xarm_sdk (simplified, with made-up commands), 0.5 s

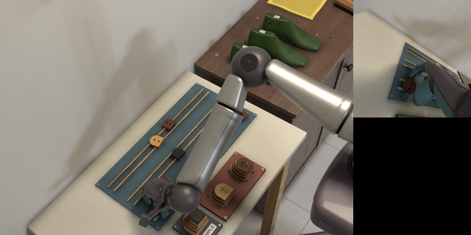R 515 297 18, 2 -1 -100, 97 -24 2, 46, tips 15 16 125, 24 77 125, 6 78 125, -10 40 66, -21 39 59. Base. Camera 29 710 1211, 42 -46 -78, -79 -61 -6
arm.set_servo_cartesian([514.9, 297.0, 17.5, 178.8, 0.1, 76.1])
arm.set_gripper_position(410)
arm.move_thumb(15.2, 16.0, 124.6)
arm.move_index(23.8, 77.1, 125.3)
arm.move_middle(6.4, 77.5, 125.4)
arm.move_ring(-9.8, 40.2, 65.7)
arm.move_little(-21.5, 39.1, 59.2)
base.move(0.0, 0.0, 0.0)

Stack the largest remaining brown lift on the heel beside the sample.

arm.set_servo_cartesian([514.4, 295.3, 18.6, 178.8, 0.2, 76.0])
arm.set_gripper_position(207)
arm.move_thumb(15.3, 22.8, 124.2)
arm.move_index(23.8, 70.2, 125.3)
arm.move_middle(6.3, 70.1, 125.4)
arm.move_ring(-9.9, 40.8, 65.9)
arm.move_little(-20.7, 39.1, 59.2)
